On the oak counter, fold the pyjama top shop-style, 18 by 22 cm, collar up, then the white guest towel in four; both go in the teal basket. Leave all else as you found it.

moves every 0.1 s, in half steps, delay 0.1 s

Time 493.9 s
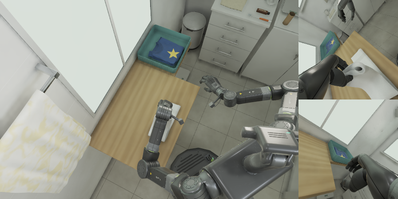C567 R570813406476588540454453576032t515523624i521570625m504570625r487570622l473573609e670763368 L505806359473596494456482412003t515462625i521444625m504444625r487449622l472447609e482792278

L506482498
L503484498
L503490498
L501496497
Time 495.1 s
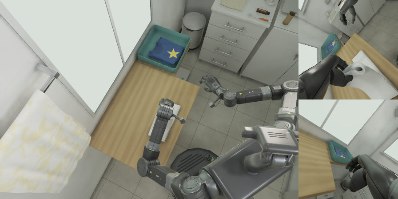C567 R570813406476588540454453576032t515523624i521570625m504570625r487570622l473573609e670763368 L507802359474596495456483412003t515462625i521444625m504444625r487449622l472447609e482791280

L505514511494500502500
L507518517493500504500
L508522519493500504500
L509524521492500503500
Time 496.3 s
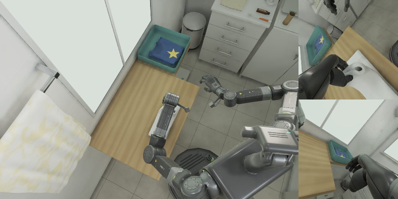C567 R570813406476588540455453576032t515523624i521570625m504570625r487570622l473573609e670763368 L513820372466591477458463417003t515462625i521444625m504444625r487449622l472447609e490788294

L513540523490500507500t502475490i500513495m500505498
L513540523489500505500t503472487i499514494m500506497
L512538521489500505500t503470485i498516493m500507497r500501500
L509536518489500505500t503467483i498517492m500508496
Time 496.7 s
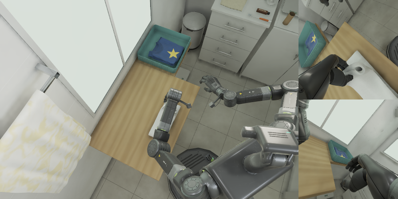C567 R570813406476588540455453576032t515523624i521570625m504570625r487570622l473573609e670763368 L515829377462587469460454421002t516462625i521444625m504444624r487449622l472447609e496786301

L508532516490500507500
L508528512490500507500m501508497
L507524510492500506500e521482527
L506520508492500503500t504470486i500516494m501507498e514478524
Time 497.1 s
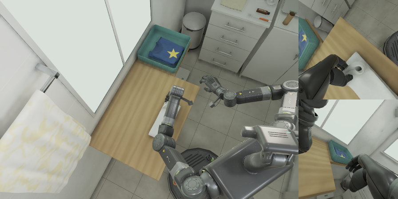C567 R570813406476588540454453576032t515523624i521570625m504570625r487570622l473573609e670763368 L517836380458582462462446425002t515461624i520444625m504444624r487450622l472447609e503783307

L502516506492500503500t503475489i500514495m500505498e512478521
L501508502t502476490i499513496
Lt501484494i498509497m500503499
Lt501483494i499509497
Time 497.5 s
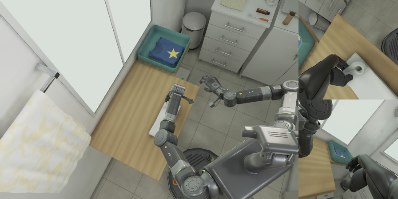C567 R570813406476588540454453576032t515523624i521570625m504570625r487570622l473573609e670763368 L517839382457580458463442427002t515462625i521444626m504445625r487450622l472447609e505780311

hold
hold
L503502501l500501500
L505506504499500503500
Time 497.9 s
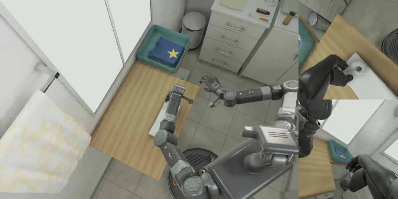C567 R570813406476588540454453576032t515523624i521570625m504570625r487570622l473573609e670763368 L517839382457580459463442427003t515462625i521444626m504444625r487450622l472447609e505780311

L506506506e509486513
L503504505e503482515
L501500504500500500500t501487495i499506497m501502499r500498500l500498500e501484512
L501500502t500495498i500502499m501500500r500495500l500495500e501490509
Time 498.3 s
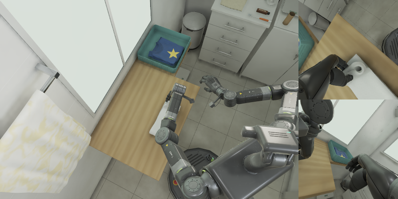C567 R570813406476588540455453576032t515523624i521570625m504570625r487570622l473573609e670763368 L518841383456579458464441427003t515462625i521444626m504444625r487450622l472448609e507778313

L502496503502500499500t500505499i500495499m500495500r500490500l500488500e499492506
L501496502503500498500t500502499i500498500m500498500r500494500l500494500e496492505
R501496497 L501496502t500508500i500492500m500493500r500491500l500491500e496492501
L501496502503500498500t500504500i500496500m500497500r500496500l500497500e494492502
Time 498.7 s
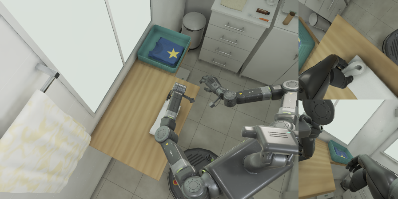C567 R570813406476588540455453576032t515523624i521570625m504570625r487570622l473573609e670763368 L519840384456580459463443427009t515465624i521441625m504441625r487441622l472439609e506776314

L502496503504500499500t500508500i500493500m500493500r500492500l500492500e492492503
L502494503506500498500t500502500i500498500m500498500r500497500l500497500e491492501
L503496505505500497500t500505500i500495500m500495500r500494500l500494500e494494499
L504494507507500496500t500502500i500498500m500497500r500497500l500497500e494492502
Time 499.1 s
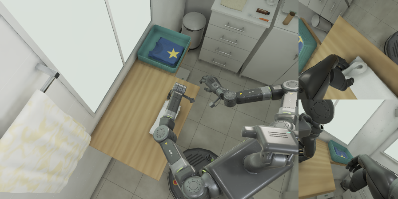C567 R570813406476588540455453576032t515523624i521570625m504570625r487570622l473573609e670763368 L519840385457582462463445425022t515472624i521435625m504435625r487434622l472432609e504774315

L507494510509500496500t500503500i500497500m500497500r500497500l500497500e491494501
L508492516513500494500t500502500i500498500m500498500l500498500e490494499
L508494516514500493500r500499500e491498497
L508492516516500492500t500502500m500499500r500499500
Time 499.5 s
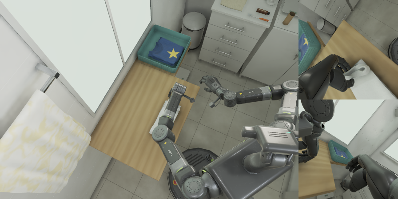C567 R570813406476588540454453576032t515523624i521570625m504570625r487570622l473573609e670763368 L521839389460586468461452421029t515475624i521431625m504431625r487431622l472428609e502773315

L508492516518500491500
L507490514518500491500i500499500m500499500r500499500
L504486509518500491500
L503480505518498491500
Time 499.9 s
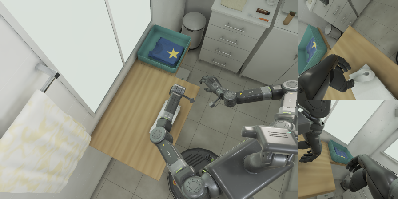C567 R570813406476588540454453576032t515523624i521570625m504570625r487570622l473573609e670763368 L523838393466591478458464416031t515476624i521430625m504430625r487429622l472428609e500774313

L501474502518496491500
L501466502519496489500
L500460500521494488500
L500452500520492487500
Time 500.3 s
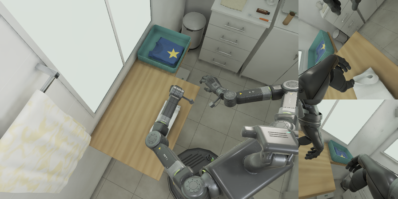C567 R570813406476588540454453576032t515523624i521570625m504570625r487570622l473573609e670763368 L524833394473596490458479412032t515476624i521430625m504430625r487429622l472428609e494776308

L499448498520492487500
L499450498520492487500
L499468496513494491500
L498486497
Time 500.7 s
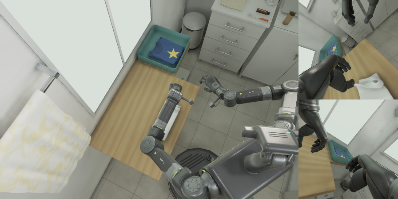C567 R570813406476588540454453576032t515523624i521570625m504570625r487570622l473573609e670763368 L524823395482598503462496407032t515476624i521430625m504430625r487429622l472428609e488778302

hold
hold
hold
B500498503
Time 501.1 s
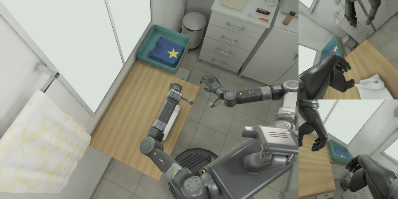C567 R570813406476588540455453576032t515523624i521570625m504570625r487570622l473573609e670763368 L524822395483598504463497407032t515476624i521430625m504430625r487429622l472428609e487778301

B499492513
B498483527
B498474541
B497467552
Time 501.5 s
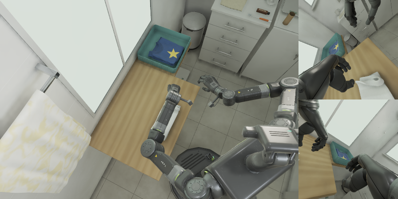C567 R567813407474588539450453573032t515523624i521570625m504570625r487570622l473573609e670763373 L521822393483599503468497405032t515476624i521430625m504430625r487429622l472428609e489778299

B497461562
B497457568
B497454573
B497454574
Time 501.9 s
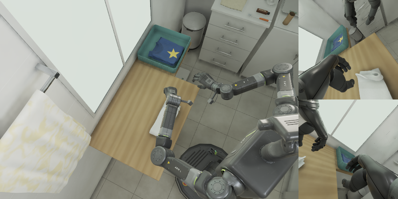C567 R558813410467588533437453562032t515523624i521570625m504570625r487570622l473573609e665763395 L516822388483598499487497401032t515476624i521430625m504430625r487429622l472428609e501778290

B498456570
B498458567
B497463560
B497470548
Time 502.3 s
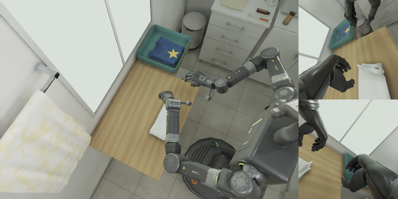C567 R547813412460588525426453548032t515523624i521570625m504570625r487570622l473573609e654763420 L510822382483598495508497400032t515476624i521430625m504430625r487429622l472428609e516778282

B498477536
B499486522
hold
hold
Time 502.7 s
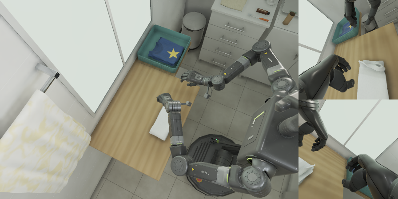C567 R542813412458588521422453541032t515523624i521570625m504570625r487570622l473573609e646763432 L508822378484598494517497402032t515476624i521430625m504430625r487429622l472428609e525778279

hold
hold
hold
hold
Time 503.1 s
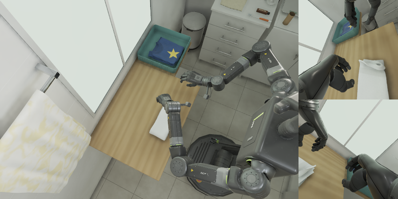C567 R541813411458588522422453541032t515523624i521570625m504570625r487570622l473573609e646763432 L508822378484598494517497401032t515476624i521430625m504430625r487429622l472428609e525778279

hold
hold
hold
hold
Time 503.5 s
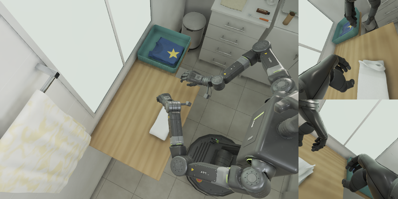C567 R542813412458588522422453541032t515523624i521570625m504570625r487570622l473573609e647763432 L508822378484598494517497401032t515476624i521430625m504430625r487429622l472428609e525778279

R501498494i500499500 L499498496
R497500481498498497500t500502500i500498500l500499500 L497498485502498496500
R490504463495498496500t501507499i500496499m500498500r500498500l500497500 L493498471503496493500
R484504451494498494500t500500501i500499500m500501500 L489500459503496491500
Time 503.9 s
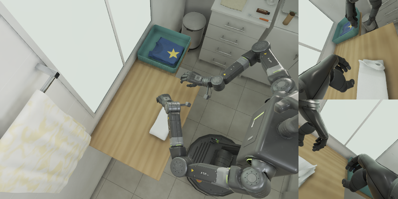C567 R541814410459589520421455541031t515524624i521569625m504570625r487570622l473572609e646763432 L508822377485599495518497402032t515476624i521430625m504430625r487429622l472428609e525778278

R483506446493498493500t500506499i500496499m500498499r500497500l500497500 L489502455504496488500
R483508442492496491500t500499500i500499500m500498500 L488504453506496487500
R483512439490496492500t500503499i500499500m500499500r500497500l500497500e456518488 L488504453506494487500
R482514440490496492500t501511498i500495499m500498500 L488506450506494487500
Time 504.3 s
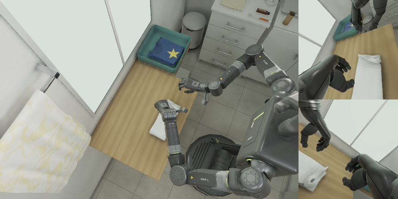C567 R537816398464592514418461541024t515528624i521566625m504568625r487567622l473569609e638768430 L505823368494600497521499402032t515476624i521430625m504430625r487429622l472428609e524780269

R480516438492498491500t500502501i500497501m500496501r500497500l500497500 L488510450506494487500
R479518437491498489500t500500501 L488514450504494488500
R479520437489496491500t499498501i500499500m500496500r500497500l500497500 L488514453504494488500
R480522441490496492500t500505499i500496499m500498499 L490514456506494487500
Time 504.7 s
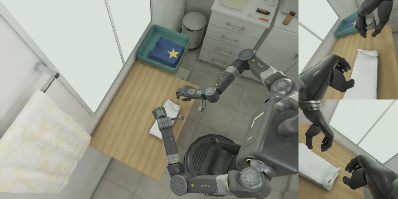C567 R533820385470595507415470542018t515531624i521563626m504565626r487564622l472566609e629773426 L503826358503600501525500403032t515476624i521430625m504430625r487429622l472428609e524781259

R482522445490498492500t501511497i500493498m500497498r500497500l500497500e457518476 L492516460504496488500
R483524449491500489500t500501500i500498500m500497500 L494518463504496488500
R483524453492500491500t500502500i500499500m500498500r500498500l500498500 L494520466502496489500
R484528455490498492500t499495502i500502501m500500501 L496526469502496489500
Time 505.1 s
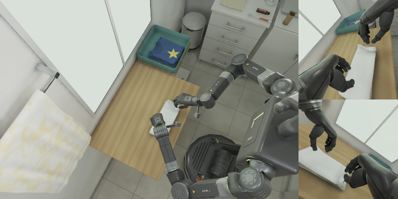C567 R529825374476597499412479543008t516537623i521558624m504561625r487561622l472563609e620777421 L501830350512599504528500404032t515476624i521430625m504430625r487429622l472428609e525783251

R485530460491498494500t500499500i500501500 L497526471503496491500
R487528466491500494500t501509497i500495498m500497499 L499528474503496491500
R488528467494500494500t500501500i500500501m500499500 L499528477503498493500
R491526472494500494500t500506498i500497499m500498499 L498528482501498494500
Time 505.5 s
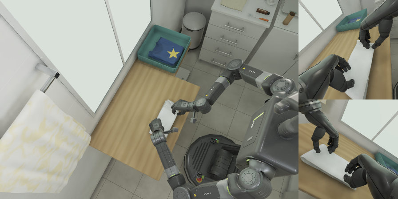C567 R526832366481598493411486544003t516540622i521556624m504560625r487560622l472562609e614782415 L501836344519598506531500405032t515476624i521430625m504430625r487429622l472428609e527784247

R492526474494498494500t501511496i500494498m500497499e483508482 L500526486501498494500
R492522481495500496500t500497501i500500501m500500501e487504487 L502522489502498496500
R493518486496500498500t500499500i500499500m500499500 L503520491502498496500
R499512491t499491503i500503501m500502501 L501512494
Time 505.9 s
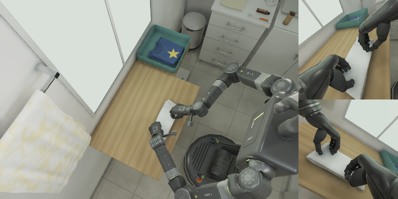C567 R524837361484598489411490544000t516542622i521556625m504558625r487560622l472562609e611784411 L500841341522597508532500405032t515476624i521430625m504430625r487429622l472428609e529786245

Rm500501500
hold
hold
Ri500501500
hold
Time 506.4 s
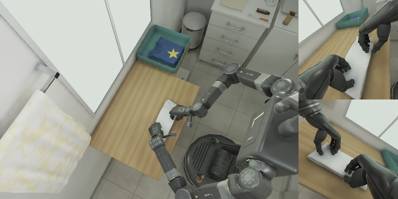C567 R524839360485598489411491544009t515535624i521559625m504559625r487560622l472562609e610784410 L500842341523597508532500405032t515476624i521430625m504430625r487429622l472428609e530786245

R503496501 L503500501
R504496499
Lr501500500
hold
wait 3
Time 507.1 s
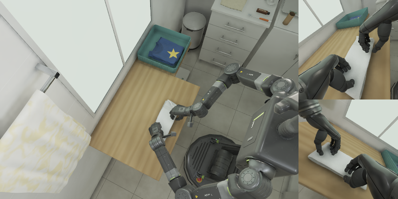C567 R524838360485598489411491544009t515535624i521559625m504559625r487560622l472562609e610784410 L500843341523597508532500405032t515476624i521430625m504430625r488429621l472428609e530787245

L503500501m499500501r499500500
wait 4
L503502501m501500500
hold
L502500499t500500501
Lm500499500
hold
hold
Lm500499500
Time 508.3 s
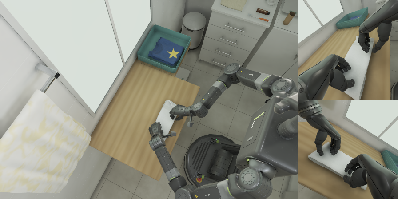C567 R524838360485598489411491544009t515535624i521559625m504559625r487560622l472562609e610784410 L500843341523597508532500405032t515477624i521430625m504430625r488430622l472428609e530787245

hold
L503500501t500501499r501500501
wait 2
Lr500499500
hold
R502506499
R503512501
R503516501
R502514503 Lr499499500
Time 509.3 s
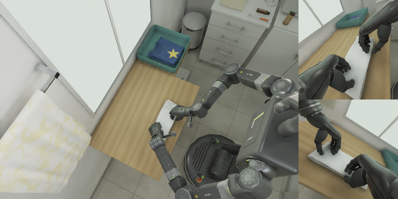C567 R524840360485598489411491544009t515535624i521559625m504559625r487560622l472562609e610785410 L500843341523597508533500405032t515477624i521430625m504430625r488430622l472428609e530787245

R504510502
R504506502498500501500 Lt501500501
R505502504
R506500508
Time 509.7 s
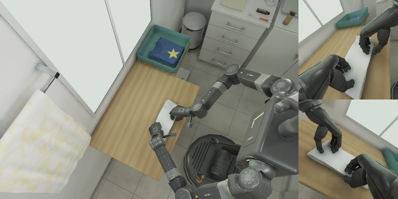C567 R524842360484598488411491544009t515535624i521559625m504559625r487560622l472562609e611786409 L501843341523597508532500405032t515477624i521430625m504430625r487429622l472428609e530787245

R506498513 L502500499
R509498518 Lm499499500
R512498521
R515500526
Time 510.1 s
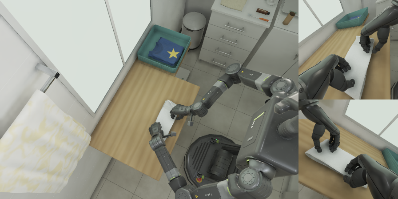C567 R525843363484598488411491544009t515535624i521559625m504559625r487560622l472562609e613785411 L500843341523597508532500405032t515477625i521430625m504430625r487429622l472428609e530787245

R516498528e516486520 Lt499500500r500499500
R516498530 Lm500499501
R516498530
R516500530
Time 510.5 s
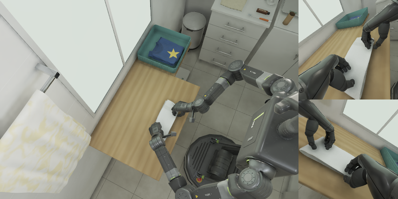C567 R528842368484598488411491544009t515535624i521559625m504559625r487560622l472562609e617783415 L501843341523597508532500405032t515476625i521430625m503430625r487429621l472428609e530787245

R516500530r500499500 Lt500501499
R514498529 Lm501499500
R516498528
R514500524
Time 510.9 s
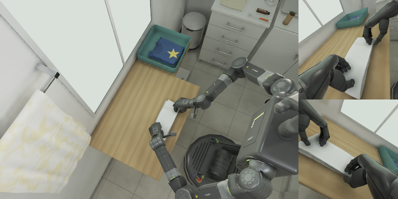C567 R531843375484598488411491544009t515535624i521559625m504559625r487559622l473562609e622781418 L501843341523597508532500405031t515476624i521430625m504430625r487429621l472428609e530787245

R514500524 Lr500501501l500501500
R514500524 L502500499t500496500i500502500m500502500r500505500l500505500
R513500527m500499500 Lt500492499i500504499m500503499
R513500527m500499501r500501500 L501502497t500491498i500505499
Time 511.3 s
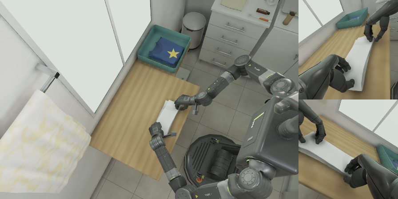C567 R533843379484598488410491544009t515535624i521559625m504560625r487559622l473562609e626780421 L501843342523597508532501405031t516476624i521430625m505429625r487430622l472430609e530787245

R514500529 Lt500495499m499503499r500504500l500502500
R516500528e514484514 Lt500501500i500501500m499502500
R514500524 Lt499503501i500499500r500503500l500502500
R512498521 Lt499504502i500499501r500503500
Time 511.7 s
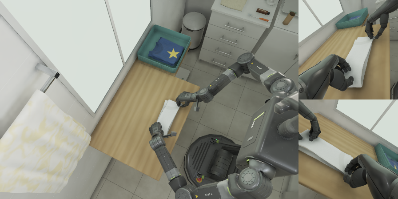C567 R536843385484598488411491544009t515535624i521559625m504558626r488560622l472562609e629777423 L501843342523597509532501405020t516468623i521435624m504432624r488434622l472433609e530787245

R512498521m499500500 Li500499501
R511498519 Ll500501500
R509496518m500500499 Lm500501501r500503500l500502500
R509492518 Li500501500r500503500
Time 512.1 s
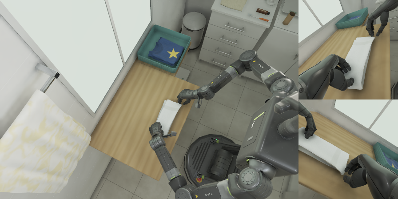C567 R538843390484598488411491544009t515535624i521559625m503558626r488560622l472562609e632775425 L501843342523597508532501405024t515472624i521433625m504433624r488436622l472435609e530787245

R508484516 Ll500502500
R508478516 Lm500501500r500503499
R506474516
R506476516 Ll500501500
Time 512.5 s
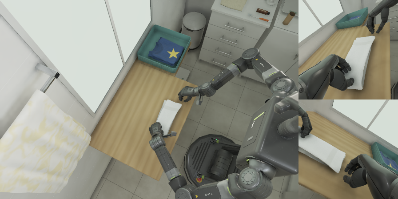C567 R540840394484598488411491544009t515535624i521559625m504558625r488560622l472562609e635772427 L501843342523597508532501405023t515472624i521434625m504434625r488437622l472437609e530787245

R504484509 Lt500499500
hold
Lm500501500r500502500
Li500501500
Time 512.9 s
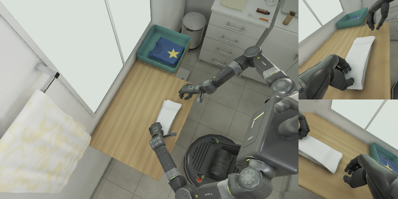C567 R541837396484598488411491544009t515535624i521559625m504558625r488560622l472562609e637770428 L501843342523597508532501405022t515472624i521435625m504435625r488439622l473438609e530787245

hold
hold
Lr500502500l500501500
R502498496
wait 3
R501496497t500494500i500506500m500507500r500506500l500506500 L502496496500498500500r499501500l500499500
R498494497t500488500i500512500m500512500r500511500l500509500 L502488496500496500500t500502500i500497500m500497500r499496500l500494500
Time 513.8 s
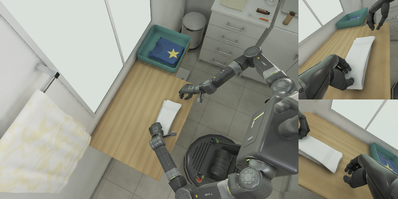C567 R541838396484598488411491544009t515535624i521559625m504558625r488560622l472562609e637770428 L501843342523597508532501405021t515472625i521435625m504436625r488439622l473439609e530787245

R498492497502500499500r500509500l500509500 L501482494500494500500t500505500i500495500m500494500r500491500l500489500
R498492497r500506500l500506500 L499478496503492501500t500505500i500494500m500494500r500492499l500489500
R498490497 L499476496503490501500r500492499
R499488498l500502500 L501476494504486502500r500496500
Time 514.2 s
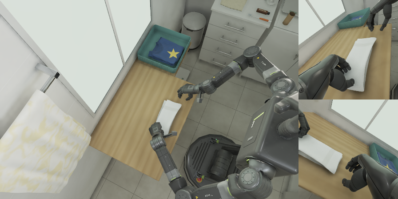C567 R540837395485598488411491544031t515524624i521570625m504570625r487570622l473572609e636770428 L501840341522597510536501407030t515476625i521431625m504431625r487432622l473429609e530786243

R498484501 L500476493504482502500r500498500
R498482501 L499476491504480502500
R498480504 L496476491504476502500
R497478507498500501500 L497478488504472502500
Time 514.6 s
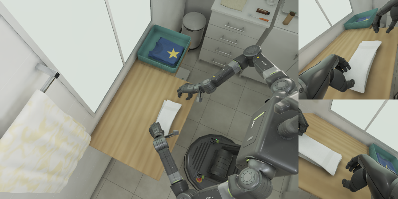C567 R539834396485598488411491544033t515523624i521571625m504570625r487571622l473573609e636769429 L500835340519597515547504412033t515477624i521429625m504429625r487428621l473427609e531786239

R496476508 L497480488504468502500
R497476509498500501500 L497482488502466503500
R497474509498500504500e504480509 L494482487502464503500
R497474509 L494484487502464503500
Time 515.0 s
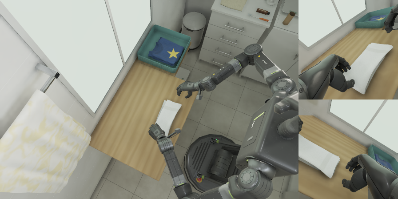C567 R538830397484598487411491544033t515523624i521571625m504570625r487571622l473573609e636767430 L499832338514597521565507425033t515477624i521429625m504429625r487428621l473427609e535789235

R498476508 L495486489504468502500
R498480508498500501500 L496490491502472503500
L497494492501482502500
hold
